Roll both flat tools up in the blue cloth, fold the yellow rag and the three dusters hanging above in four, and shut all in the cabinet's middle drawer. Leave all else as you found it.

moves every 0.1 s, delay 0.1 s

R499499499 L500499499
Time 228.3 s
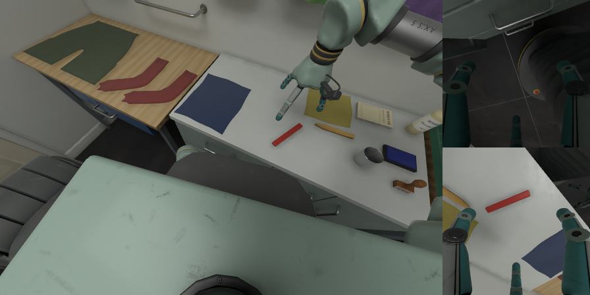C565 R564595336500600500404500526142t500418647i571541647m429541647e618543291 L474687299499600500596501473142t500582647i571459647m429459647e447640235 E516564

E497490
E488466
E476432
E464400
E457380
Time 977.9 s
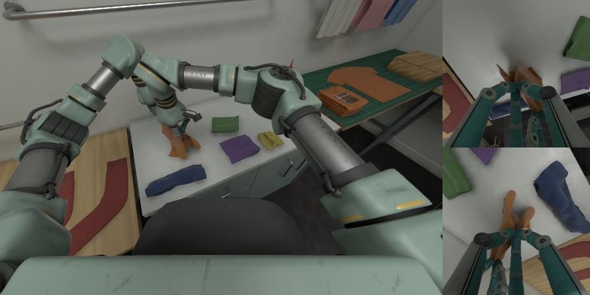C552 R466605347498599515427509433000t500488647i505504647m495503648e536549324 L447605367514599497573491568000t500511648i505496647m495495648e406570311 E500552

hold
hold
hold
R501499498500499500500
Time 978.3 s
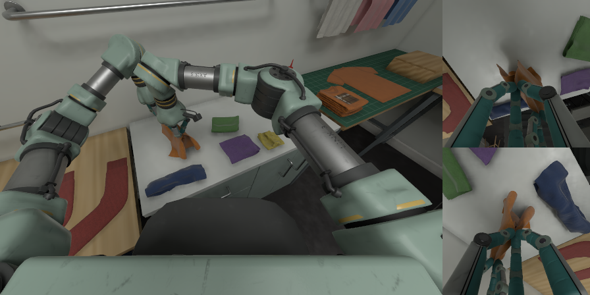C552 R466605347498599515427509433000t500488647i505504647m495503648e536549324 L447605367514599497573491568000t500511648i505496647m495495648e406570311 E500552

hold
hold
R502499496500501500500 L502498497500501500500
R502499494500502501500 L503499495
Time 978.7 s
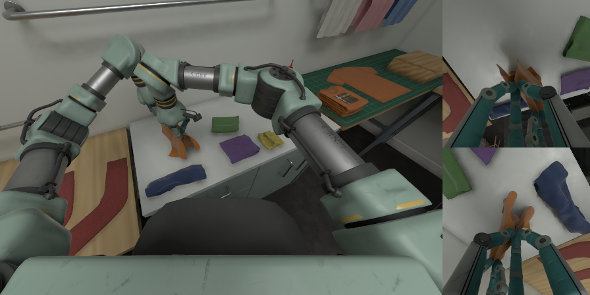C552 R466605347498599515427509432000t500488647i505504647m495503648e536549324 L447605367514599497573492568000t500511648i505496647m495495648e406570311 E500552

R503500490499503501500 L505500492499503501500
R504501488498504502500 L507501489498504502500
R505503486498505502500 L508503488498505503500
R504504486498505503500 L508504489498505503500
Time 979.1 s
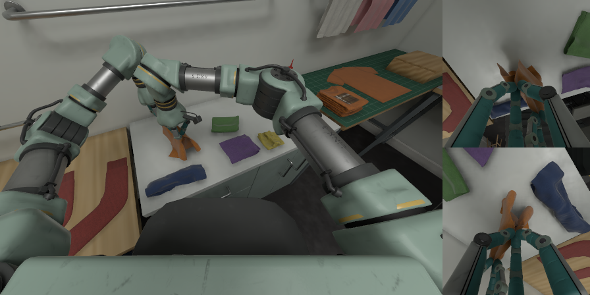C552 R466606344497599514425507434000t500488647i505504647m495503648e538551324 L449606365513599495575493565000t500511648i505496647m495495648e406570311 E500552

R503506488498505502500 L506506491498505502500
R501507490498505502500 L505507493498505502500
R500509492498505502500 L503509495499505502500
R499511493499504502500 L503511496499504502500
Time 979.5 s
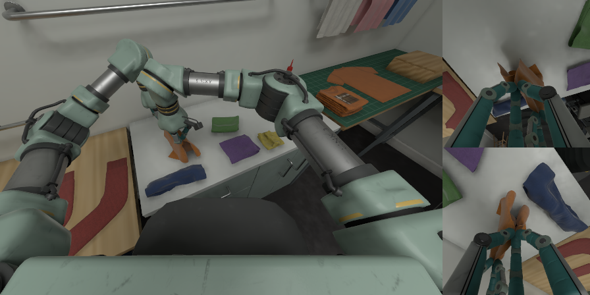C552 R467608341496599512421504438000t500488647i505504647m495503648e539553325 L450608363510599493579496562000t500511648i505496647m495495648e406571311 E500552

R499513494499504502500 L502513497499504501500
R499514495499504501500 L502514498499504501500
R499515496499504501500 L502515498499504501500
R499515496499504501500 L502515498500504501500
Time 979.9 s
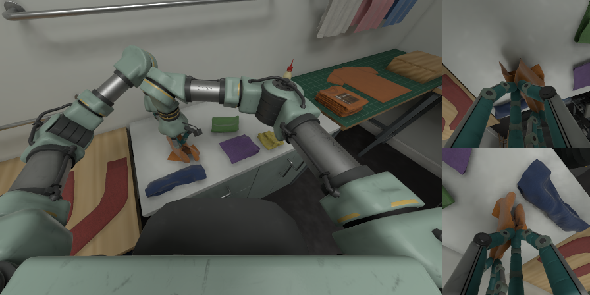C552 R466612340494599511418501443000t500488647i505504647m495503648e539558325 L451613362508599491582499557000t500511648i505495647m495496648e408574311 E500552

R500516496500503501500e498518499 L502514498500503501500
R500515497500503501500 L502514499500503501500
R500515497 L502514499
R500514498 L501514499
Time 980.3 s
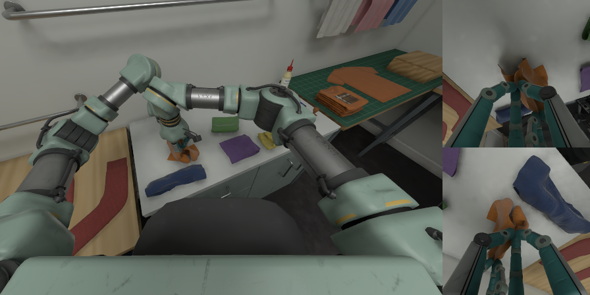C552 R466618339494599510416500446000t500488647i505504647m495503648e539563324 L451618362507599490584500554000t500511648i505495647m495496648e409578311 E500552

R501514498500501500500 L501514499
R501514499 L501513499500501500500
R501512499500501500500 L501511499
R501511499 L501510499
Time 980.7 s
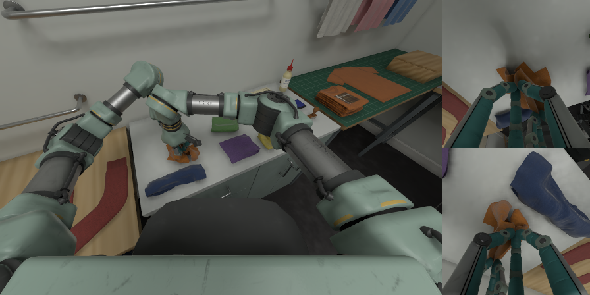C552 R465622339494599510416500446000t500488647i505504647m495503648e539565324 L451622362507599490584500553000t500511648i505495647m495496648e409581311 E500552

R501508498500501501500 L501508499
R501505499 L501505499
R501502499 L501502499
hold
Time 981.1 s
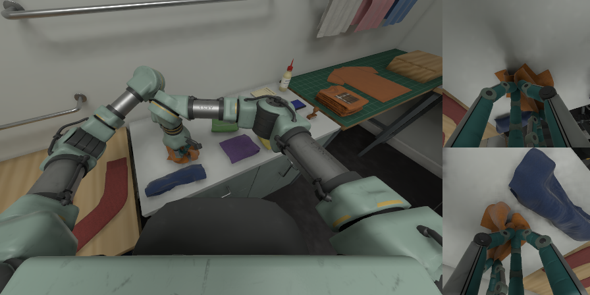C552 R465625339493599510415500447000t500488647i505504647m495503648e539568324 L451625362507599489585500553000t500511648i505495647m495496648e410584310 E500552

hold
hold
R501496499 L501496499
R501493499 L501493499
R501487500500499500500 L501487500
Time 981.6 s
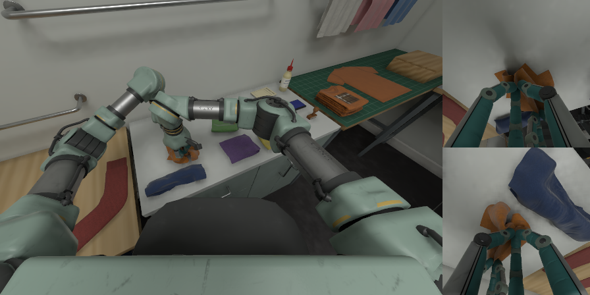C552 R465625339493599510415500447000t500488647i505504647m495503648e539568324 L451625362507599489585500553000t500511648i505495647m495496648e410584310 E500552

R502483501500498500500 L500483500500499500500
R502480502 L500480501500498500500
R503479503500498500500 L500479501500497501500
R503478503500498500500 L500478502
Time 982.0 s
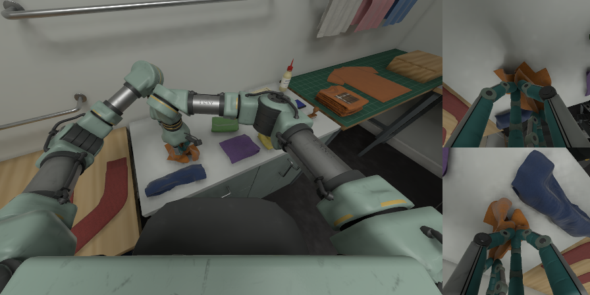C552 R465620340493599510416500446000t500488647i505504647m495503648e539564324 L451620363507599489584500554000t500511648i505495647m495496648e409579311 E500552

R503477504500497500500 L500478502500497500500
R503478503500497500500 L500478502
R503478504501497500500 L500478502501497500500
R503479504501497499500 L501478503501497500500
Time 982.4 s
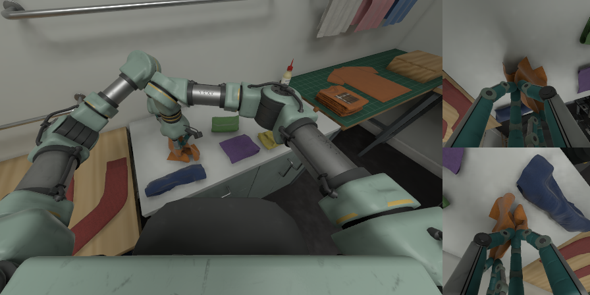C552 R466613341493599510418500443000t500488647i505504647m495503648e540559325 L450613364507599490582500557000t500511648i505495647m495496648e409573312 E500552

R504479505501496499500 L501478503501496499500
R504479505501496498500 L501478503501496498500
R504479506501496498500 L501478504501496498500
R505479506502496498500 L502479504502496498500e501484503
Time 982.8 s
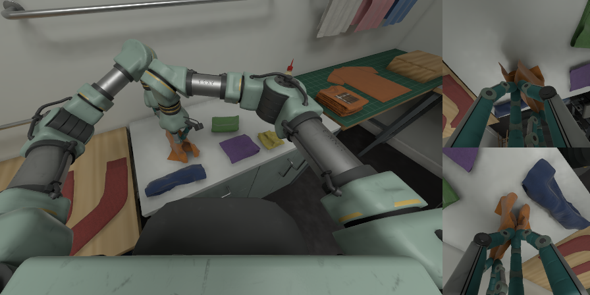C552 R467607343494599511420502440000t500488647i505504647m495503648e540555325 L450608365509599491580498560000t500511648i505495647m495496648e409570313 E500552

R505479507502496498500 L502479505502496499500e502483503
R506480507502496499500 L502480505502496499500e503486503
R506482506501496499500 L502481504501496499500
R505486505 L502485503501497499500
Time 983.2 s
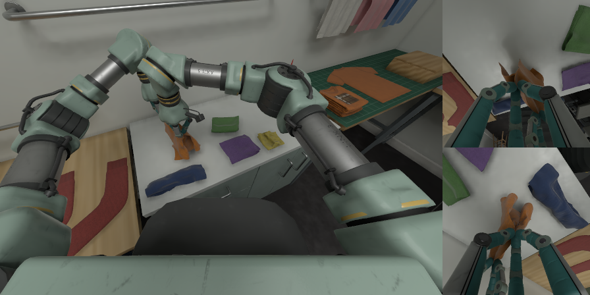C552 R468602346495599512423504437000t500488647i505504647m495503648e540549325 L451602367511599493577496563000t500511648i505495647m495496648e408565314 E500552

R504489504500498499500 L502488502501498499500
hold
hold
L501497499
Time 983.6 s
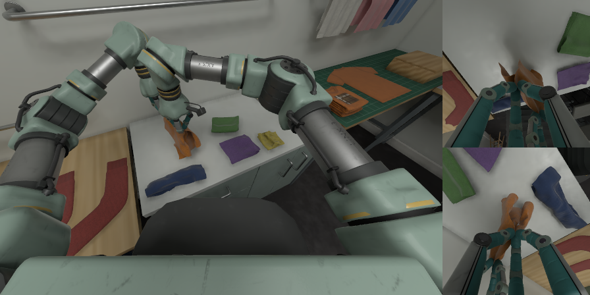C552 R469599347496599512424505435000t500488647i505504647m495503648e540546324 L451599368512599494576495565000t500511648i505496647m495496648e409562314 E500552

hold
hold
hold
hold
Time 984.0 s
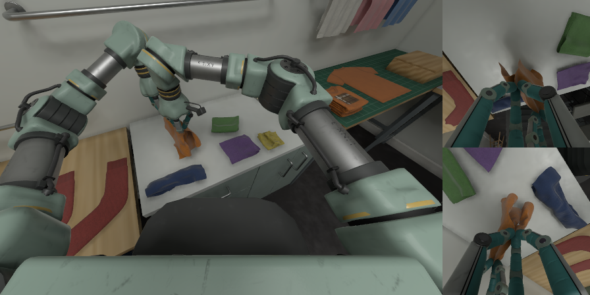C552 R469599347496599512424505435000t500488647i505504647m495503648e540546324 L451599368512599494576495565000t500511648i505496647m495496648e409562314 E500552

hold
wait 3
Rt500516491i481488485m521489484
Rt500506496i493495493m508496492
R501498499t500494499i508504498m492505497
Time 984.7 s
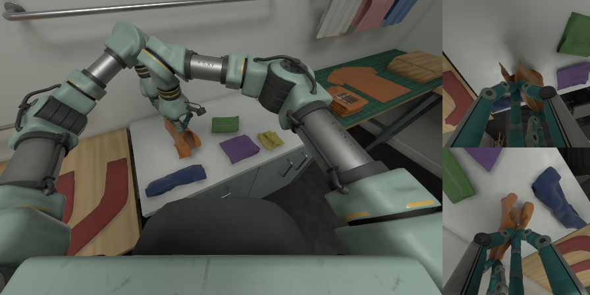C552 R469599347496599512424505435000t500489647i505504647m495503648e540546324 L451599368512599494576495565000t500511648i505496647m495496648e409562314 E500552

Rt500488500i515507500m486508499
Rt500487501i515508501m485509500
Rt500493501i510505502m491506502
Ri504502501
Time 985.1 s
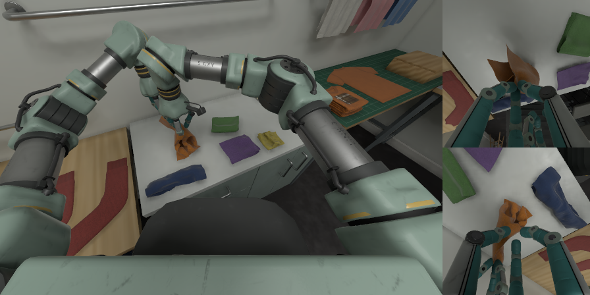C552 R469599347496599512424505435024t500478646i516510646m483509646e540546324 L451599368512599494576495565000t500511648i505495647m495496648e409562314 E500552

Rt500501500
Rt500501500
R501498498
hold
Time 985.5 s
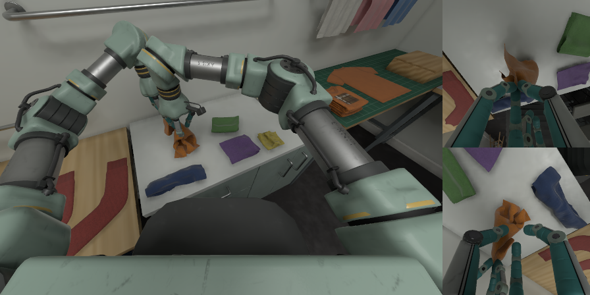C552 R469599347496599512424505435031t500477647i520512647m480512647e540546324 L451599368512599494576495565000t500511648i505495647m495496648e409562314 E500552

R501497498
hold
R501497499
hold
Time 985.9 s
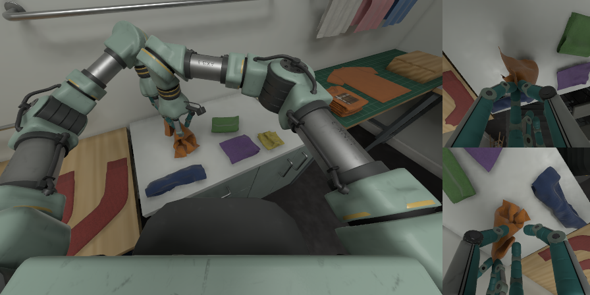C552 R469598347496599512424505435031t500477647i520512647m480512647e540546324 L451599368512599494576495565000t500511648i505495647m495496648e409562314 E500552

hold
hold
hold
hold
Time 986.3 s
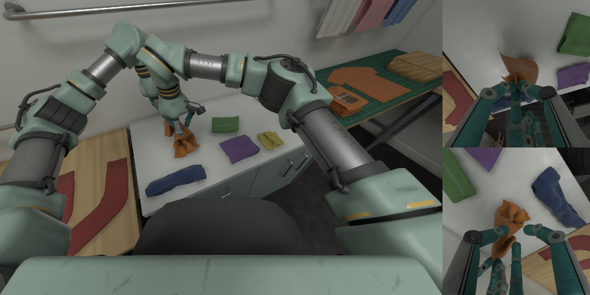C552 R469598347496599512424505435031t500477647i520512647m480512647e540546324 L451599368512599494576495565000t500511648i505495647m495496648e409562314 E500552

hold
hold
hold
hold
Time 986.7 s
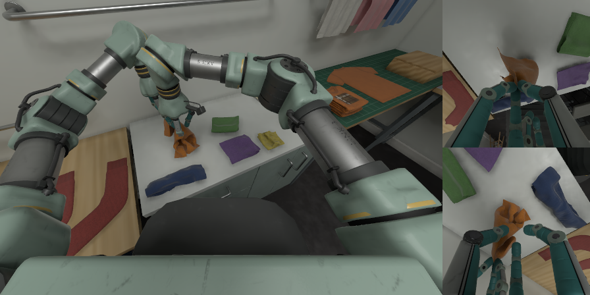C552 R469598347496599512424505435031t500477647i520512647m480512647e540546324 L451599368512599494576495565000t500511648i505495647m495496648e409562314 E500552

hold
hold
hold
R502498498 L501497499500499500500
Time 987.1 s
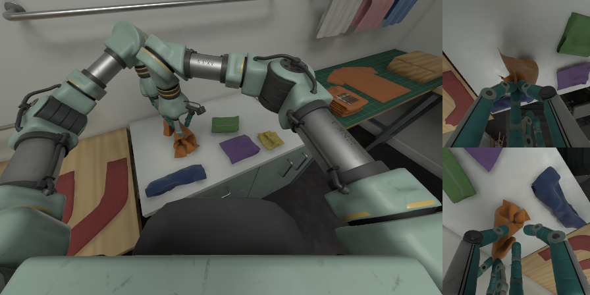C552 R469598347496599512424505435031t500477647i520512647m480512647e540546324 L451599368512599494576495565000t500511648i505495647m495496648e409562314 E500552

L501496498500498501500
R503497498 L501493498500497501500
R504496498 L500491498501496502500
R505495497 L500488498501494503500
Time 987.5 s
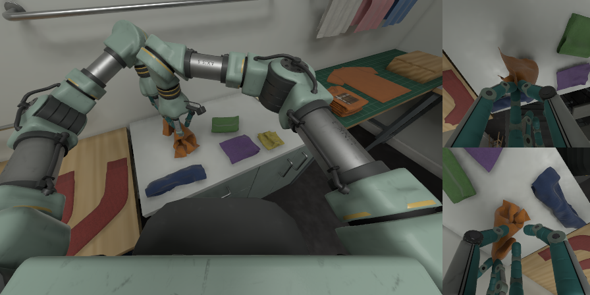C552 R469598347496599512424505435031t500477647i520512647m480512647e540545324 L451598368511599495574495567000t500511648i505496647m495496648e408561314 E500552

R506495497 L500485497501493503500
R507494496 L500482497501492504500
R508493496 L500480496501491504500
R509492496 L500480496501489505500
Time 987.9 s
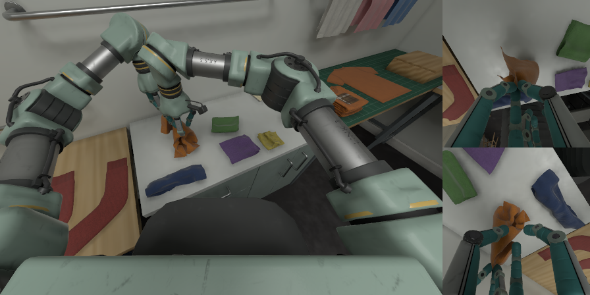C552 R471597347496599512424505435031t500477647i520512647m480512647e542545325 L451594368509600496570497571000t500511648i505496647m495496648e408558314 E500552

R510492496 L500479496502488505500
R510492496 L500479496502487506500
R511492496 L501479496502487505500
R511493496 L501480496501486504500
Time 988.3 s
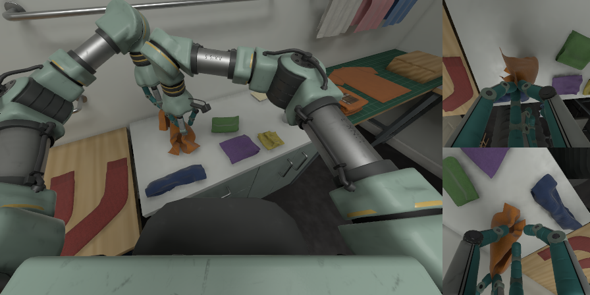C552 R474595346496599512424505435031t500477647i520512647m480512647e545543325 L450587367502600499559499581000t500511648i505496647m495496648e408549314 E500552

R512494497 L501481496500485502500
R512495497 L501482495500484501500
R512496498 L502483495500483500500
R512497498500498500500 L502483494500483500500
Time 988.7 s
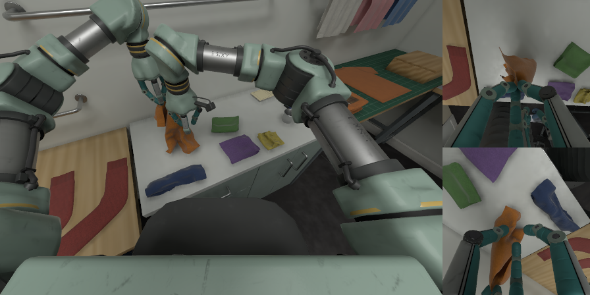C552 R477593345496599512424505435031t500477647i520512647m480512647e549542326 L450582366500600500545500589000t500511648i505496647m495496648e407543313 E500552

R513498498500497501500 L502483494500483500500
R513498498500495501500 L503484493499483500500
R513498499499495501500 L503485493499483500500
R514499500499495501500e512506502 L504485492500484500500
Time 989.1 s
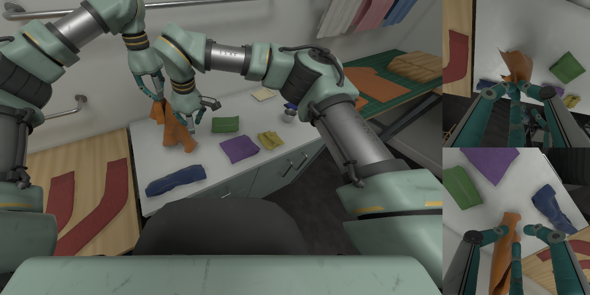C552 R481593345495599512427505432031t500477647i520512647m480512647e553542326 L450577364500600500527500596000t500511648i505496647m495496648e407537312 E500552

R514499500499495501500 L503486492500484500500
R514499500499495500500 L503486492500484501500
R514499500499494500500 L503487492500483500500
R515498500499494500500 L504487492500483500500
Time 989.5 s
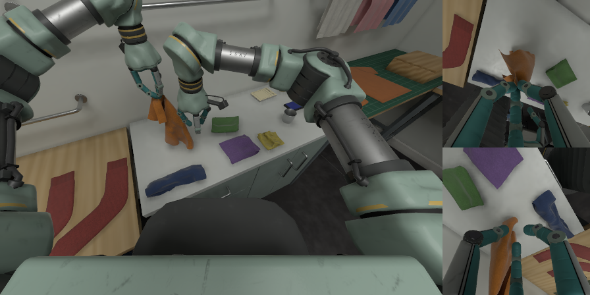C552 R485593345494599511431503428031t500477647i520512647m480512647e558544327 L451573362500600500509500600000t500511648i505496647m495496648e407532310 E500552

R515499500499494501500 L504488492500483500500
R515499500500495501500 L504489492499483500500
R515499501500495501500 L504489492499484500500
R515498501500495501500 L504490492499484500500
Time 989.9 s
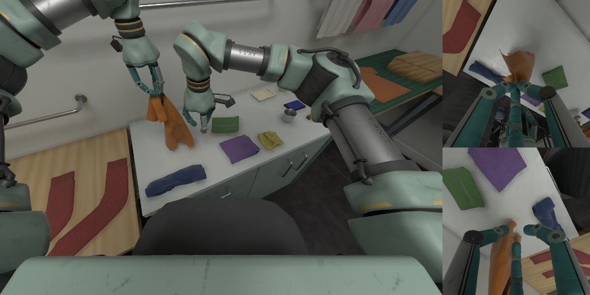C552 R489593346493599509435502424031t500477647i520512647m480512647e561544327 L452570361500600500492500600000t500511648i505496647m495496648e406529309 E500552

R515498501499495501500 L504491492500484500500
R515498501499495501500 L504492492500483500500
R515499501499495501500 L504493492500483501500
R514499501499495500500 L504493492500483500500
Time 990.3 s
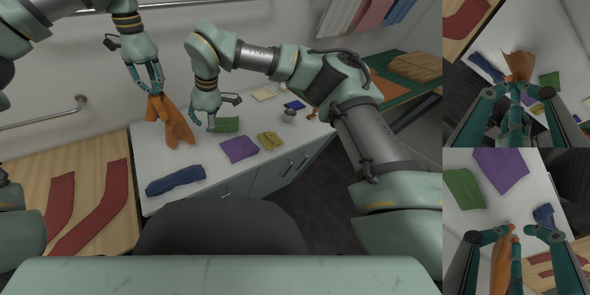C552 R493593347491599508440501420031t500477647i520512647m480512647e568544327 L453567358500600500471500596000t500511648i505496647m495496648e406524307 E500552

R514499501499495500500 L504494493500483500500
R514499502499495500500 L504494493500483500500
R514499502499494501500 L504494493500483500500
R513499502499494501500 L504494493500484500500
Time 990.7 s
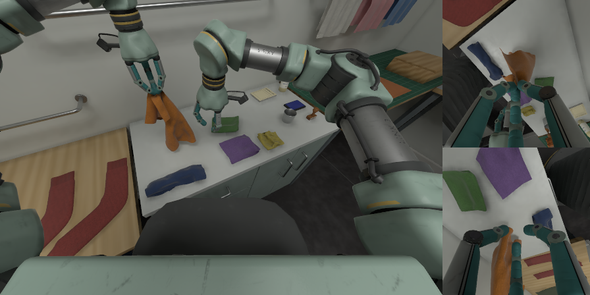C552 R498593347490599506445500417031t500477647i520512647m480512647e571544326 L454566356500600500454500589000t500511648i505496647m495496648e406521305 E500552

R513499502499495501500 L505495493499484500500
R512498501499495501500 L504495493499484500500
R512498501500495501500 L504495493499483500500
R512499501500495501500 L504495493500483500500
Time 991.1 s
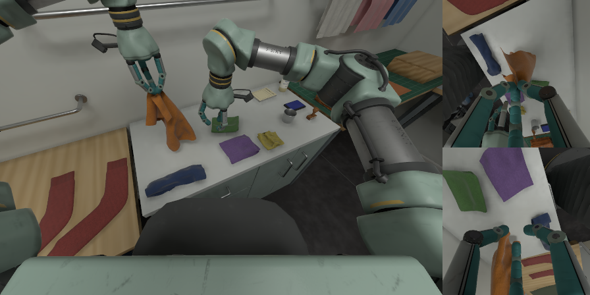C552 R501593348489599504450498414031t500477647i520512647m480512647e575544326 L455565354500600500438501579000t500511648i505496647m495496648e406518304 E500552

R511499501500494500500 L504495493500483501500
R511499501501494500500 L505495493500483501500
R510499502501494500500 L505495493500484501500
R510499501501494501500 L505495493500484500500
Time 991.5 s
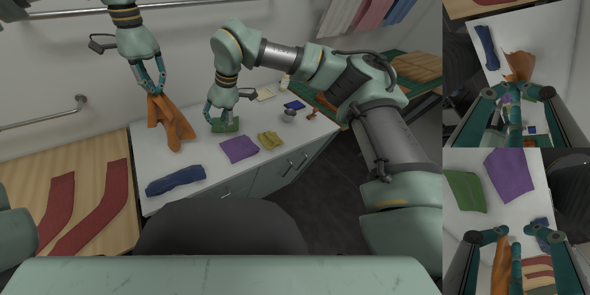C552 R504593349488599504455498411031t500477647i520512647m480512647e578544325 L456564353500600500426500567000t500511648i505496647m495496648e406516303 E500552

R510500501501495501500 L505496493500484500500
R510500501501495501500 L504496493500483500500
R510500502501495501500 L505496493500483500500
R510500501501494501500 L504496493500483500500
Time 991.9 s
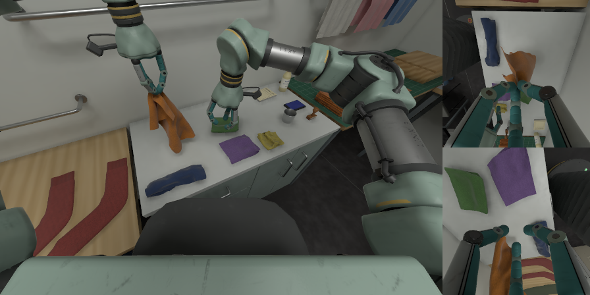C552 R507593350487599504460499408031t500477647i520512647m480512647e581545325 L457563351500600500415500552000t500511648i505496647m495496648e407513301 E500552

R510500501502494500500 L504496493500483500500
R510501501502494500500 L504497493500483500500
R509501501502494500500 L504497493500484500500
R509501502501494501500 L505497494500484500500
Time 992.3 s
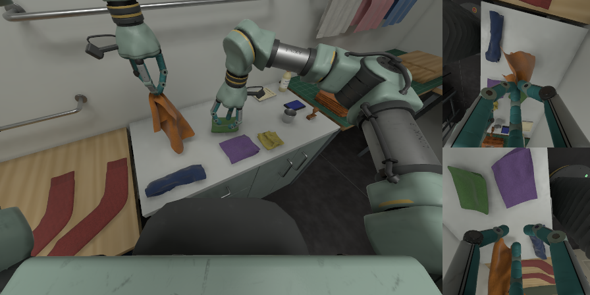C552 R511594351486599505467500406031t500477647i520512647m480512647e585545324 L458562349500600500406500533000t500511648i505496647m495496648e407509299 E500552

R509501501501494501500 L504498494499484500500
R509501502501495501500 L505498494499483500500
R508502501501495501500 L504498494500483500500
R508502501501495501500 L504498494500483500500
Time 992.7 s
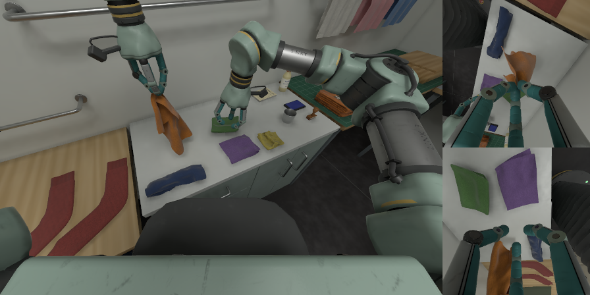C552 R513594352485599505473501404031t500477647i520512647m480512647e587545323 L459562348500600500402500517000t500511648i505496647m495496648e408507299 E500552

R508502501501494501500 L504498494500483500500
R508501501501494500500 L504499494500484500500
R507501501501494500500 L504499494500484500500
R507501501501495500500 L504499494500485500500
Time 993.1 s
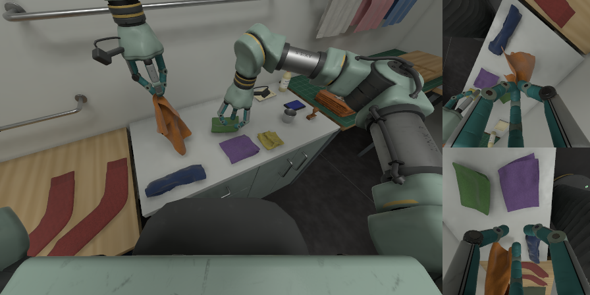C552 R515595353484599505479502402031t500477647i520512647m480512647e589546323 L460561346500600500400500498000t500511648i505496647m495496648e409505297 E500552

R507502501502495501500 L504498494500485500500
R507502501502495501500 L504498494500485500500
R506502501501495501500 L504499495499486500500
R505501501501495501500 L504498495500487500500
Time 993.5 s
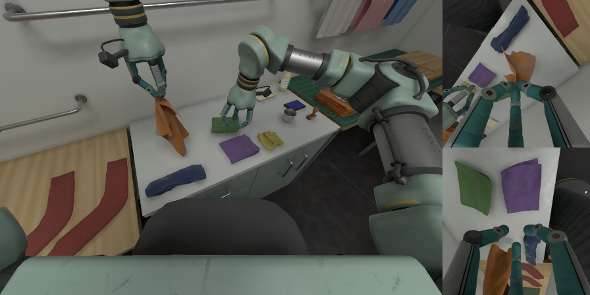C552 R518596353483598506485503401031t500477647i520512647m480512647e592547322 L462561345500600500402500479000t500511648i506496647m495496648e410502296 E500552

R505501501501496500500 L503499496500488500500
R505501500501496500500 L502499496500489500500
R504501500501497500500 L502499496500490500500
R504500500501497500500 L502498496500491500500
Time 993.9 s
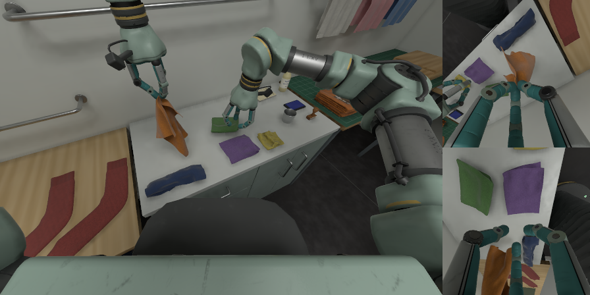C552 R519597354482598506489504401031t500477647i520512647m480512647e593547321 L462562344500600500405500468000t500511648i506496647m495496648e410501295 E500552

R503500500 L502498496500492500500
R503500500501498501500 L502499497500493500500
R502500500500498501500 L502499497500494500500
hold
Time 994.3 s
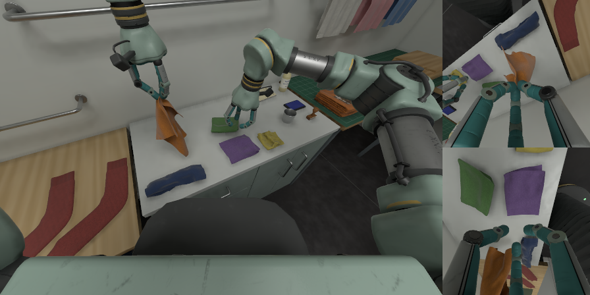C552 R520598355482598506492505400031t500477647i520512647m480512647e594548321 L463561343500600500409500458000t500511648i506496647m495496648e411499294 E500552

R501499499500499500500 L501498498500497500500
hold
hold
hold
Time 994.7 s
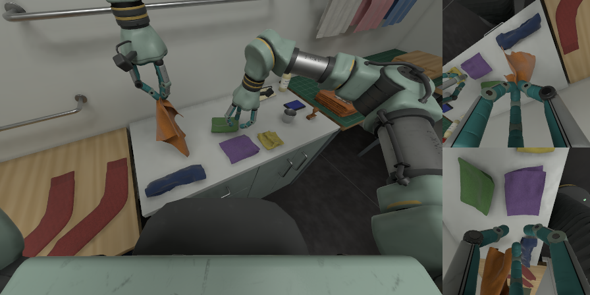C552 R520598355481598506494505400031t500477647i520512647m480512647e594548321 L463561343500600500411500455000t500511648i506496647m495496648e411499294 E500552

R500499499
hold
R499499499 L500499499
hold
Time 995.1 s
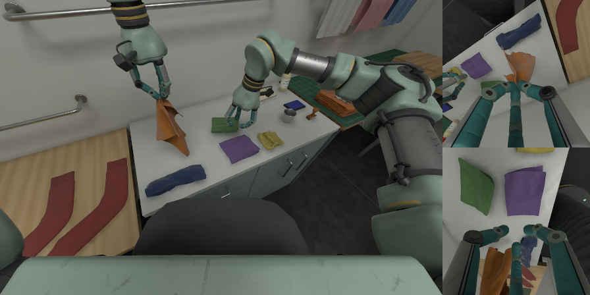C552 R520598355481598506494505400031t500477647i520512647m480512647e594548321 L463561343500600500411500455000t500511648i506496647m495496648e411499294 E500552

hold
hold
R497497497501500502500t500496500i503502500m497501500 L499499499500498500500
R494495496501501504500t500495500i504502500m496502500 L499499500500496500500
R488491493501503508500 L498499501500492500500e500506505
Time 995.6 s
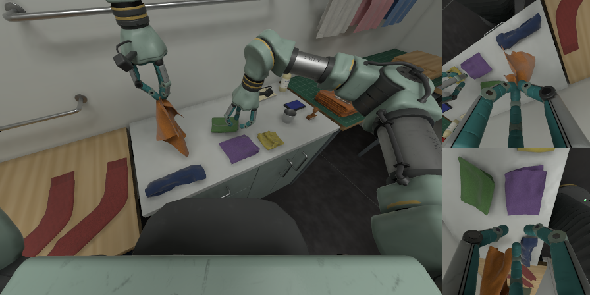C552 R519598354480598506494505400034t500475647i521512647m478512647e594548321 L463561343500600500411500454000t500511648i506496647m495496648e411499294 E500552

R483488491502504512500i502501500 L498499502500490500500
R479486489502505514500 L498499502500487500500
R478485488503505516500 L498499503500486500500
R477485487502505516500 L498498503500486500500e503503505
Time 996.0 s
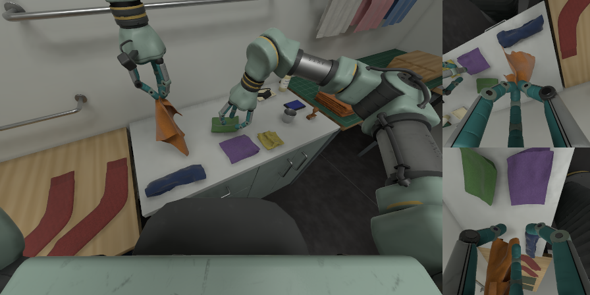C552 R513593352467594510488506401040t500472647i524514647m476514647e596552320 L462561344500600500418500442000t500511648i506496647m495496648e411499294 E500552

R477484487502505516500 L497498503500486501500e501507506
R477485487502505516500 L497499503500486500500
R476484487503506516500 L496499503500485500500
R476485487503506517500 L497499504500485500500
